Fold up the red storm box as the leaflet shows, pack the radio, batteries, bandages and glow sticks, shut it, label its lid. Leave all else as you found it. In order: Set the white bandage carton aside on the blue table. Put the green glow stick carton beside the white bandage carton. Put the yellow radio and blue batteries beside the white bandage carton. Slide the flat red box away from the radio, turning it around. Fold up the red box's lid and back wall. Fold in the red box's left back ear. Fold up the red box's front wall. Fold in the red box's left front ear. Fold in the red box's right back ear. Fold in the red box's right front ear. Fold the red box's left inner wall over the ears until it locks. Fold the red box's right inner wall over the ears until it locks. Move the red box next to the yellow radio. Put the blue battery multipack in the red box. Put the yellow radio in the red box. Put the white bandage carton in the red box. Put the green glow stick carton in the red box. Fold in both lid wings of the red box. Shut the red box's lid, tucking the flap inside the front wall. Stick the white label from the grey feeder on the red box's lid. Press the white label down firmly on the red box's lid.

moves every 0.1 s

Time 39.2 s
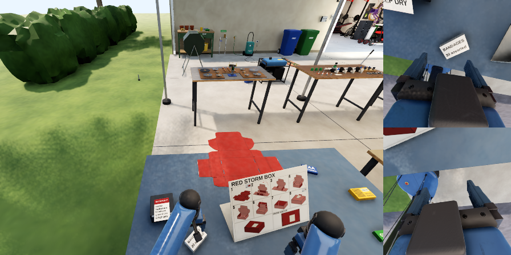C536 R602695313499600500599501513094e555660253 L498701336500600500599500513094e461653266 E492536

L500500500500500500490
R497500498502500498500 L501502500501504500500
R492500495506500495500 L501505499503511499500
R488499492508500494500 L501507498504516499500
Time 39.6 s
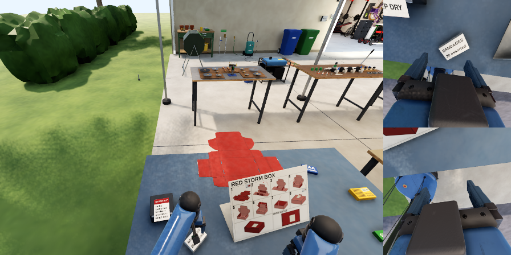C536 R600695311504600506599495513094e552661249 L498703336501600503600499502085e460654264 E492536

R486498491508500495500 L502507498504517499500
R490499493506500496500 L502508498504517498500
R496500497 L502508499504516498500
L502509500504516499500
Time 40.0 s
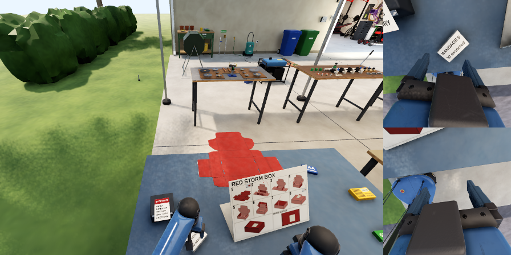C536 R597695310509599513599490512094e546660241 L499706336504600508597498477084e459655261 E492536

L503509499503517499500
L503508499503517499500
L502507499504516499500
L502508498504516498500
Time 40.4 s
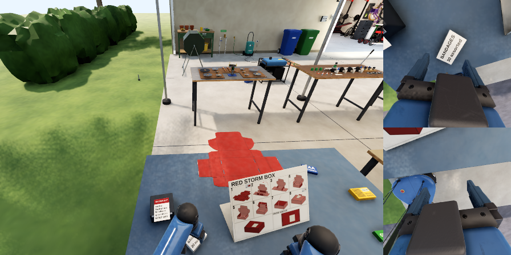C536 R597695310509599513599490512094e546660241 L500710335508599512588498453084e457656258 E492536

L502508498504516498500
L502508498504516499500
L503508498504517499500
L503506499503512499500
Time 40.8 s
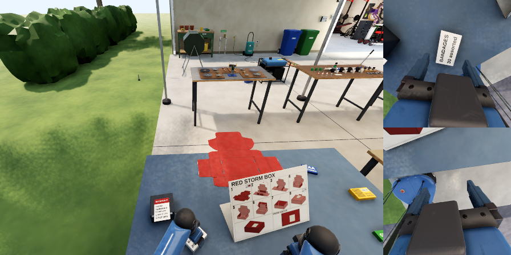C536 R597695310509599513599490512094e546660241 L501714334514598515574500432084e456657255 E492536

hold
L500500500500501500500
hold
hold
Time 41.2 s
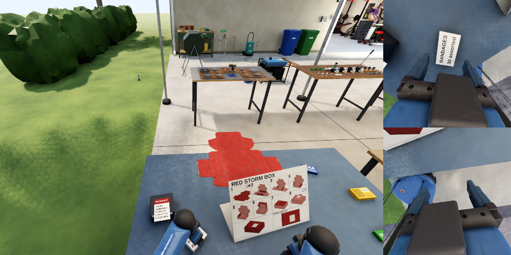C536 R597695310509599513599490512094e546660241 L501714334514598515572500431084e456657255 E492536

L501506501
L503516504
L504521506
L505521506
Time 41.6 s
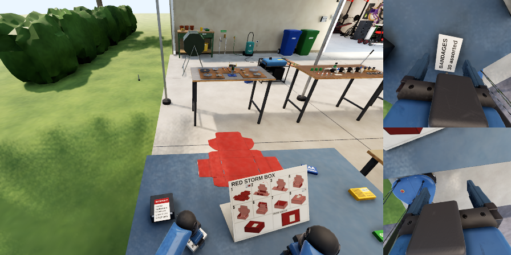C536 R597695310509599513599490512094e546660241 L503721336514598515572500431084e457657257 E492536

L504518505
L503514504
L502509502
hold
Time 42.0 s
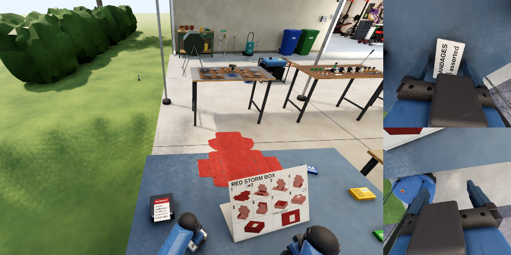C536 R597695310509599513599490512094e546660241 L504727338514598515572500431084e458656259 E492536

hold
hold
R500500500500500500474 L500500500500500500469
hold
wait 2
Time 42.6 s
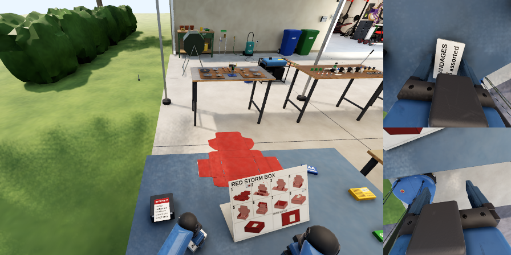C536 R597695310509599513599490512082e546660241 L504727338514598515572500431063e458656259 E492536

hold
hold
hold
L499490499500500500495
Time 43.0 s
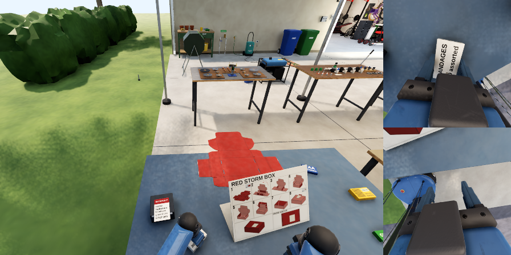C536 R597695310509599513599490512068e546660241 L504726338514598515572500431057e458656259 E492536

L498475497
L497463492
L497454487501500499500
L497449482
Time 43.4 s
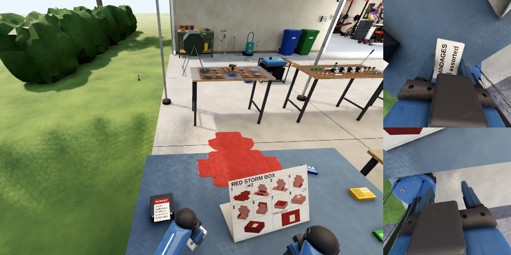C536 R597695310509599513599490512068e546660241 L503709333515598516572500431057e456657255 E492536

L499448479501500499500
L500450479501500499500
L500451480501500500500
L500464485501500500500
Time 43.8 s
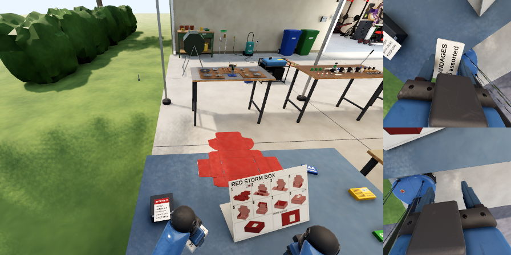C536 R597695310509599513599490512068e546660241 L502687325516597519572501431056e454659250 E492536

L500484493
hold
hold
hold
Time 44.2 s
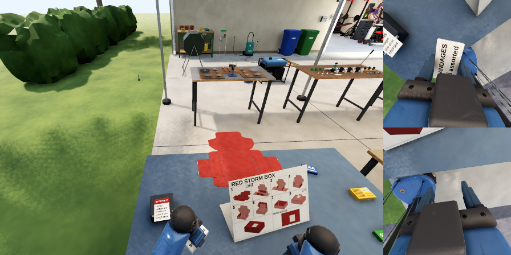C536 R597695310509599513599490512068e546660241 L502685324516597518572501431056e454659250 E492536

B501497498
B503489493
B506478487
B510468481
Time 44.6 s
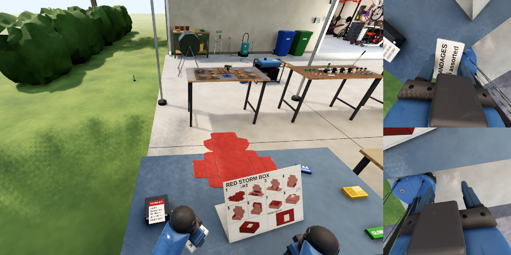C536 R598694310509599513599489512068e546660242 L503685324517597519572501431056e455659250 E492536

B513459475
B514450470
B515444466
B516440463
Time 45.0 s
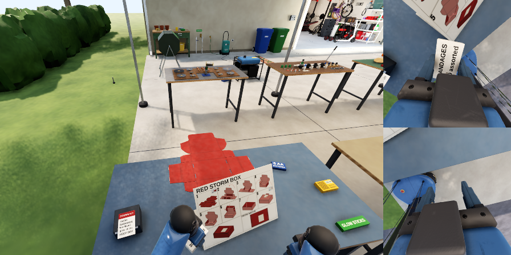C536 R597695309509599512599490512068e543660240 L503685323516597518572501431056e451659247 E492536

B517438462
B517438462
B517439462
B516442463
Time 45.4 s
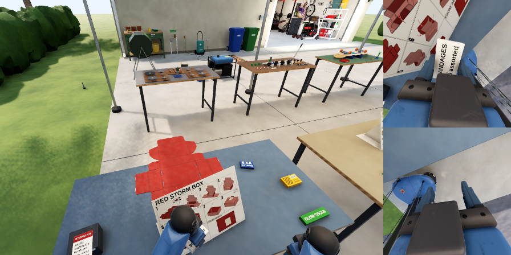C536 R597695309509599513599490512068e542660240 L502685324516597518572501431056e451659247 E492536

B515447467
B513454471
B511461476
B508471482
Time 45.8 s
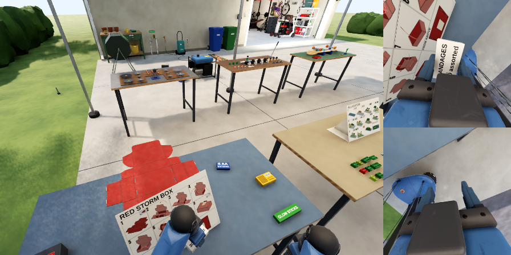C536 R596695309508599512599490512068e543660240 L502685323516597518572501431056e451659248 E492536

B506481489
B503492495
hold
hold
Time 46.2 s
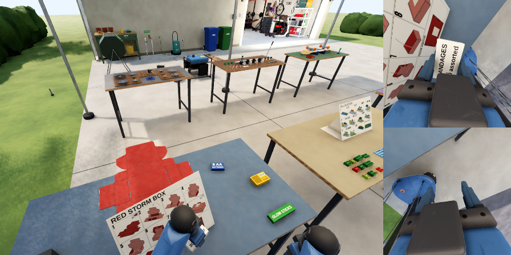C536 R597695309508599513599490512068e546660241 L502685324516597518572501431056e454659250 E492536

hold
hold
hold
hold
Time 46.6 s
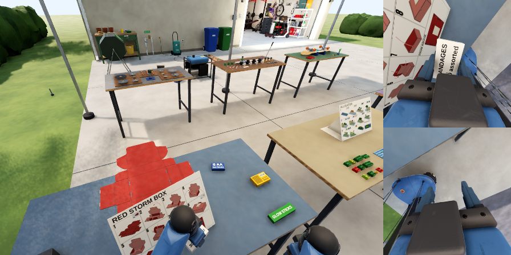C536 R597695310509599513599490512068e545660241 L502685324516597518572501431056e454659250 E492536

hold
hold
hold
R503504512501508500500
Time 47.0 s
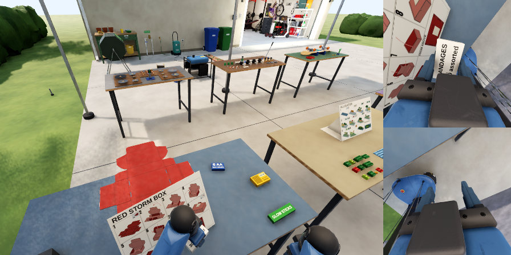C536 R597695310509599513599490510068e546660241 L503685324516597518572501431056e455659250 E492536

R507509524502515501500
R509510529502517501500
R509510529502518500500
R508510529502518500500
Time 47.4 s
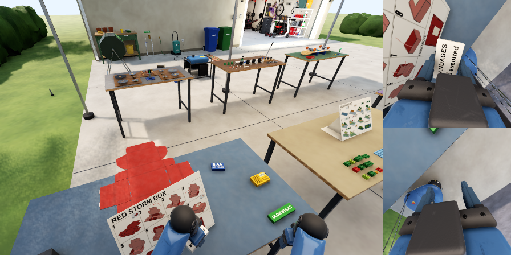C536 R601700323512599512598491483068e551661248 L502685324516597518572501431056e454659250 E492536

R507509528503518501500
R508509528503518501500
R509509528503518500500
R508510528502517500500
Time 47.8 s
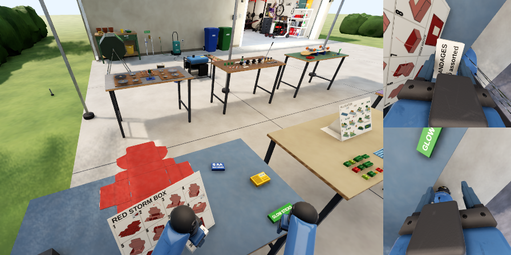C536 R604704336514598512590493457068e557660258 L502685324516597518572501431056e454659250 E492536

R508510528502517501500
R508509529503518501500
R508509528503518500500
R508509527502517500500
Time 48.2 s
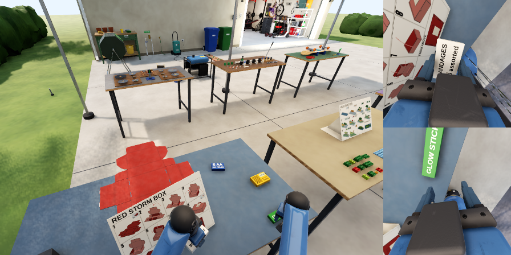C536 R608709348516598511575495434068e562658269 L502685324516597518572501431056e454659250 E492536

R507509528502517501500
R508509528503518501500
R508510528503518500500
R507510527502517500500
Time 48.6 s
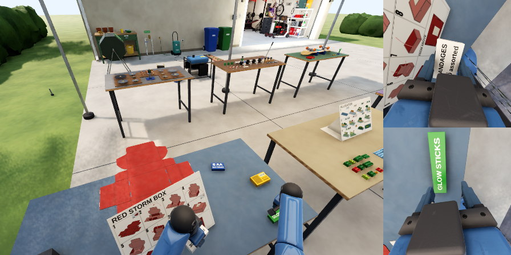C536 R611713360518598509554498416068e566653281 L502685324516597518572501431056e454659250 E492536

R506508524502515500500
R504504514502509500500
hold
hold
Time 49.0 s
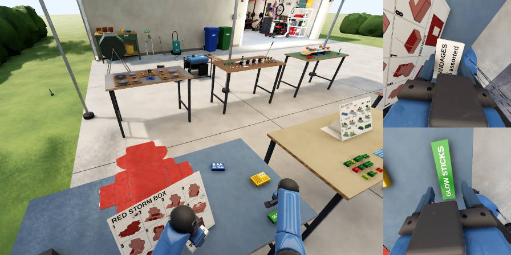C536 R613715365519598509544499410068e569650287 L502685324516597518572501431056e454659250 E492536

hold
R500499500
hold
R501500501
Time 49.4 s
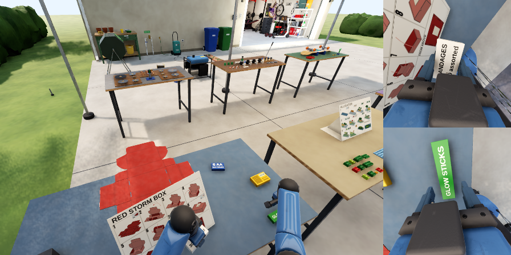C536 R613715366519598509545500410068e569650288 L502685324516597518572501431056e454659250 E492536

hold
R500499500
R500499500
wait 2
R506508504500501500500
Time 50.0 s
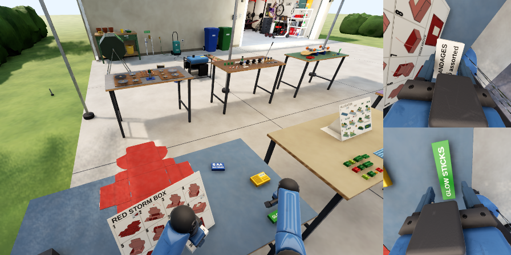C536 R613715366519598509545500410068e569650288 L502685324516597518572501431056e454659250 E492536

R513517508500502500500
R513521507
R509521505
R506518503
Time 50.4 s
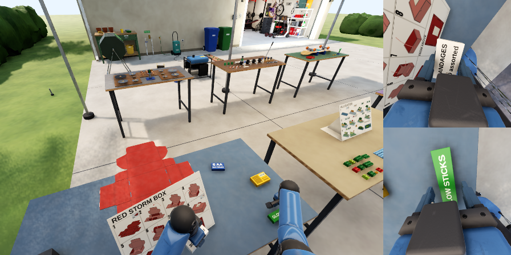C536 R618724369519598508543499410068e573645294 L502685324516597518572501431056e454659250 E492536

R504512502
R502506501
hold
hold
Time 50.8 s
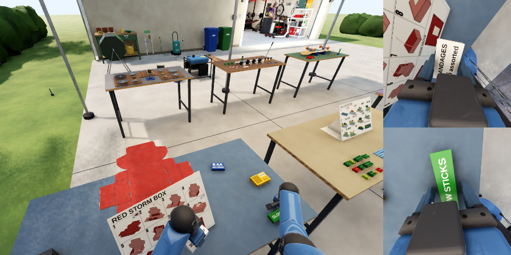C536 R619727370519598509543500410068e575643297 L502685324516597518572501431056e454659250 E492536

R499500499
R499500499500500500469
hold
hold
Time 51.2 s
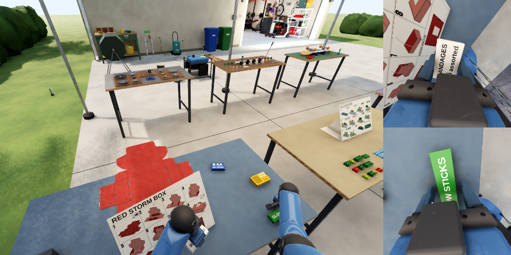C536 R619727369519598509543500410068e574643296 L502685324516597518572501431056e454659250 E492536

hold
hold
hold
hold
hold
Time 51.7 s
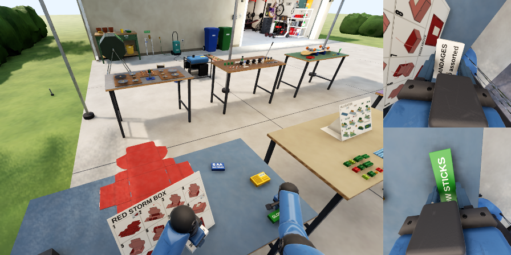C536 R619727369519598509543500410041e574643296 L502685324516597518572501431056e454659250 E492536

R500497500500500500495 L497500499500499500500
R498485499 L484501494503492501500
R495472497 L470503488506486502500
R489470494500497500500 L462504485507483502500
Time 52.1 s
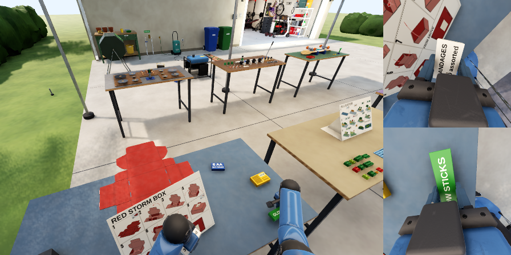C536 R617719368519598509543500410041e572646293 L493686320511596526581506442056e450660243 E492536

R482476490501493499500 L460504484507482502500
R471483485501488499500 L461504485507482502500
R463488481501484498500 L463504486506482502500
R460490480502482498500 L465504487506483502500
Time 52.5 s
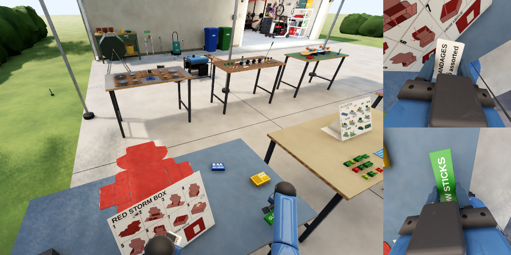C536 R604712362519597515560500420041e564654281 L477688314500593537594513467056e441660228 E492536

R459490480502481498500 L468503488506485502500
R459489479502481498500 L480502492504491501500
R459489479502481498500
R459490479502481498500
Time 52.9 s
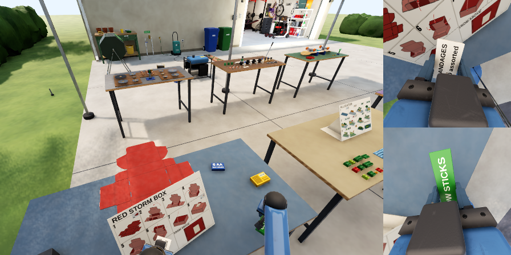C536 R586707353517596524581500441041e556659264 L470689311495591541597515479056e437659220 E492536

R460490480502481498500
R459490480502481498500
R459489480502482498500
R459489479502482498500
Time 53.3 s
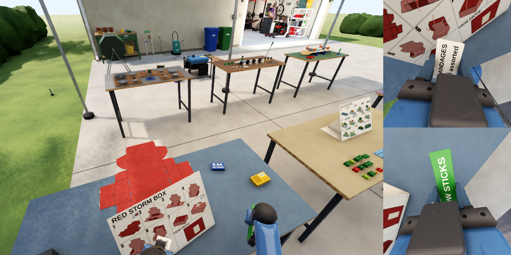C536 R568702343513594531594498466041e551661248 L470689311495591541597515479056e437659220 E492536

R458489479501481499500
R458490480501481499500
R459490480502481498500
R459489479502481498500
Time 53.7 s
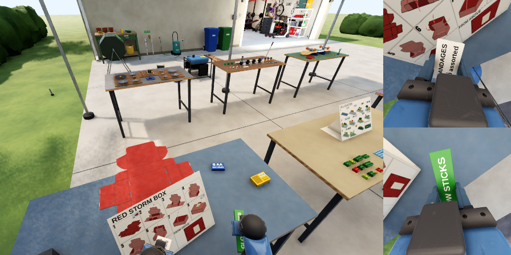C536 R549698334506593536600496495041e552660236 L470689311495591541596515478056e437659220 E492536

R458489479502481499500
R457490479502481499500
R459490479502482498500
R463491481502484498500
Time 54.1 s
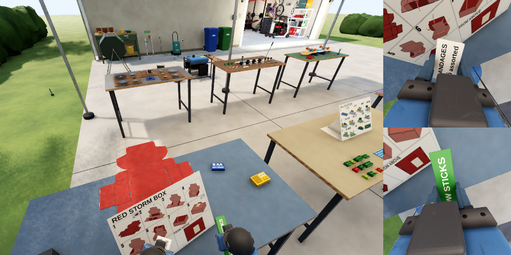C536 R531693325498592540597492522041e558658228 L470689311495591541596515478056e437659220 E492536

R468492485501486499500
R481496492500492500500
R494499498
hold
hold
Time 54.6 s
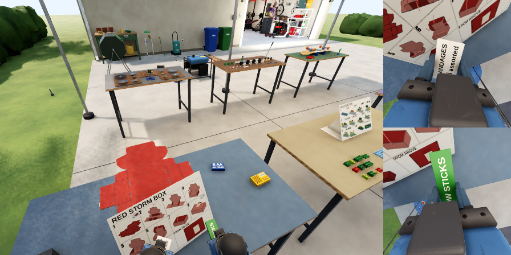C536 R525691321495591540594491532041e561658228 L470689311495591541596515478056e437659220 E492536

E506500
E524502
E552504
E584506
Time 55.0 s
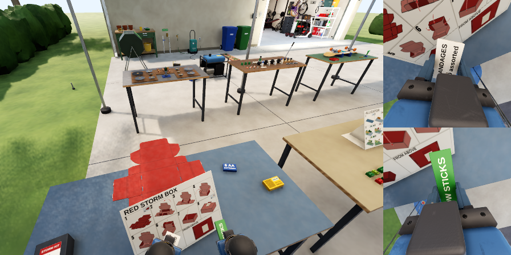C536 R537691317500591541598491519041e560658220 L481689315500591541593515466056e437659228 E500537

E613508
E635509
E650511
E656511
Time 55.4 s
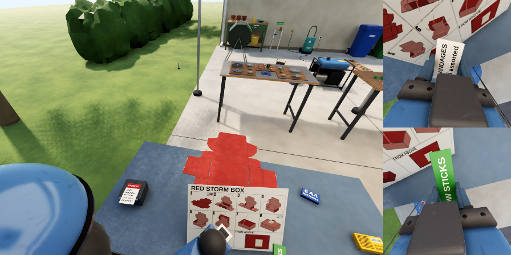C539 R580690282523591534592491461041e545657188 L532688311523591534558515420056e447658264 E534539

E653511
E642510
E623509
E596507
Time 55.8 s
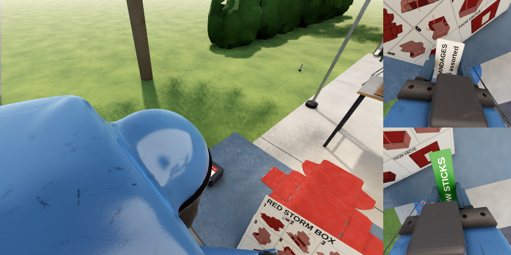C541 R596689227538591515553491416041e513656170 L573687278538591515502515401056e476657288 E569541

E563504
hold
hold
hold
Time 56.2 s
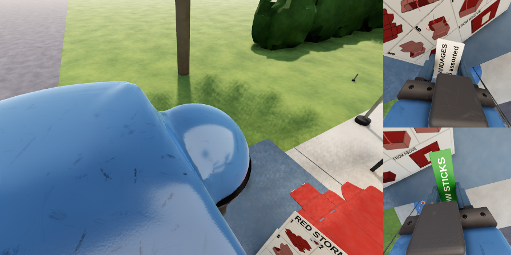C542 R594689212540591508539491408041e504656168 L580687265540591508486515402056e486657291 E578542

hold
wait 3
E493501
E474504
E445509
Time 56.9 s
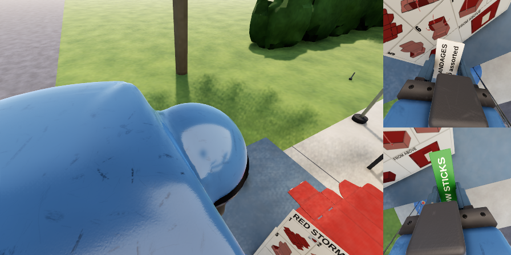C542 R595689215539591510542491410041e505656168 L579687268540591510489515402056e484657290 E576542

E414514
E385518
E363521
E350523
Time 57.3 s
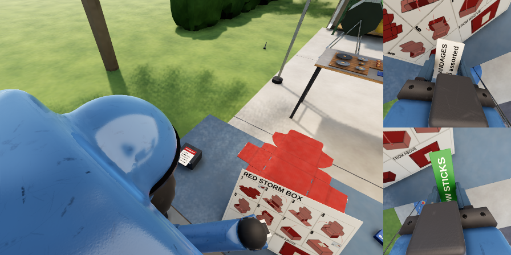C546 R592688258531591526577491437041e531654178 L554685299532591526533515407056e459656279 E551546

E348523
E356522
E373520
E398516
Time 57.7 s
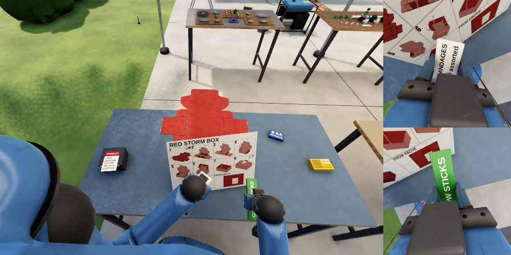C552 R557686309510591539599491495041e556652208 L502683319510591540582515445056e438654246 E514552

E430511
hold
hold
hold
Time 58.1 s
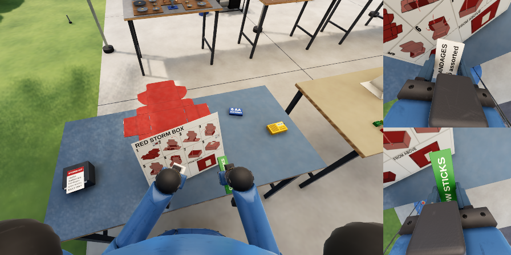C554 R537685321500591541598491519041e560652223 L481683318500591541593515466056e437653232 E500554

hold
hold
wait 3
B499503501
B498508502
